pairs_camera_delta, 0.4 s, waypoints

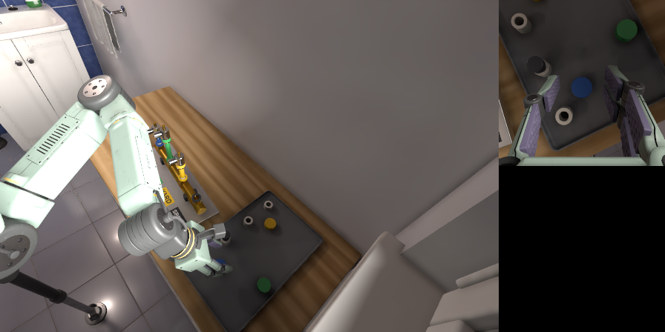R -76 226 599, 38 49 78, 29 74 -60, 56. Base. Camera 688, 10 -65 -75

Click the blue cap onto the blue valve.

position x=-6 y=+33 z=+37 rotation rx=-0.1 ry=+0.0 rz=+0.0 | base forward=+0 left=+0 turn_left=+0.0
